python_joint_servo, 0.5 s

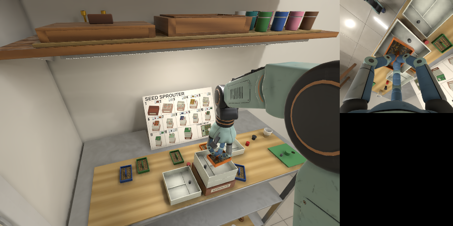R joints 15 10 102 1 63 -24, 406 -115 182, -7 -1 -100, 98 16 -7, 1, tips 0 -11 145, 6 5 144, -6 5 144. Torso joints 235. Base. Head -16 34. Camera 60 186 662, 80 -23 -56, -28 -96 0
arm.servo_j([0.259, 0.168, 1.788, 0.011, 1.091, -0.422])
arm.gripper.move(0.001)
arm.move_thumb(0.000, -0.011, 0.145)
arm.move_index(0.006, 0.005, 0.144)
arm.move_middle(-0.006, 0.005, 0.144)
torso.move(0.235)
base.move(0.000, 0.000, 0.000)
head.move(-0.279, 0.595)

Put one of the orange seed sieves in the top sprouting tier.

arm.servo_j([0.316, 0.162, 1.826, 0.023, 1.068, -0.350])
arm.gripper.move(0.000)
arm.move_thumb(0.000, -0.001, 0.141)
arm.move_index(-0.002, -0.001, 0.139)
arm.move_middle(0.003, -0.001, 0.138)
